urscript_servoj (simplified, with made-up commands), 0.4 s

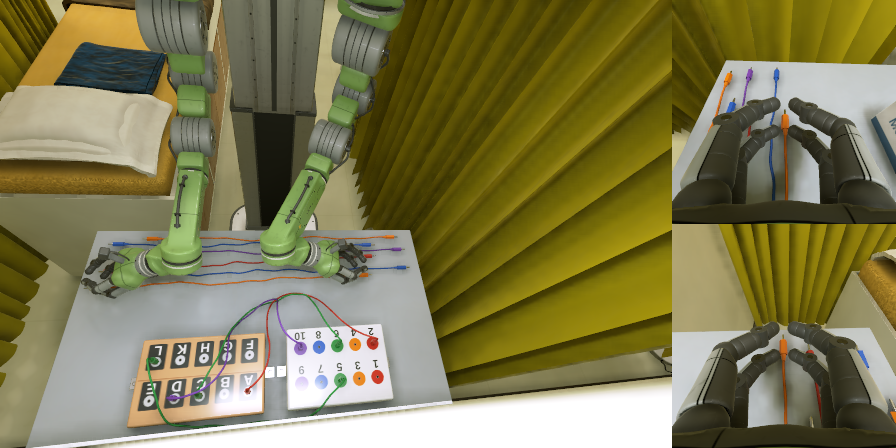R joints -1 -24 75 38 85 109 -33, 467 -412 62, 0 -87 -50, -100 0 0, 8, tips 18 -12 147, 18 12 146, -18 13 147, -18 -13 147. L joints -27 -17 80 20 71 140 -34, 454 228 63, 0 87 -50, 100 0 0, 8, tips 18 12 147, 18 -12 147, -18 -13 147, -18 13 147. Torso joints 741. Base. Camera 795 4 851, -51 19 -84, 10 98 16
right: servoj([-0.0088, -0.4263, 1.3035, 0.6626, 1.4806, 1.9054, -0.5811])
right: rq_move(239)
right: set_thumb([0.018, -0.012, 0.147])
right: set_index([0.018, 0.012, 0.146])
right: set_middle([-0.018, 0.013, 0.147])
right: set_ring([-0.018, -0.013, 0.147])
left: servoj([-0.4653, -0.2960, 1.3930, 0.3568, 1.2392, 2.4426, -0.5900])
left: rq_move(239)
left: set_thumb([0.018, 0.012, 0.147])
left: set_index([0.018, -0.012, 0.147])
left: set_middle([-0.018, -0.013, 0.147])
left: set_ring([-0.018, 0.013, 0.147])
set_torso([0.741])
set_base([0.000, 0.000, 0.0000])

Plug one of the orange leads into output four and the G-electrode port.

right: servoj([-0.0045, -0.4101, 1.2551, 0.6606, 1.5028, 1.8605, -0.5294])
right: set_thumb([0.018, -0.012, 0.146])
right: set_middle([-0.018, 0.013, 0.146])
right: set_ring([-0.018, -0.012, 0.146])
left: servoj([-0.4492, -0.2055, 1.2500, 0.3598, 1.2915, 2.3880, -0.5099])
left: rq_move(238)
